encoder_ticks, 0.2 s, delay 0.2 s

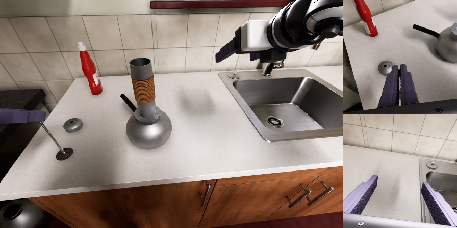R joints 116 64 -92 123 -119 77 66, 556 -278 247, 82 -6 -58, -7 -100 0, 92. L joints 41 75 -22 128 -103 65 20, 499 257 159, 68 -36 -64, -47 -88 1, 5. Torso joints 350. Base. Camera 153 -16 417, 74 -14 -66, -18 -98 0
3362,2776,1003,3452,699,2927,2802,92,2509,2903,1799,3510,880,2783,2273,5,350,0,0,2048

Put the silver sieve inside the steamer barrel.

3361,2776,1003,3452,697,2927,2802,92,2529,2895,1801,3505,889,2803,2272,0,350,0,0,2048
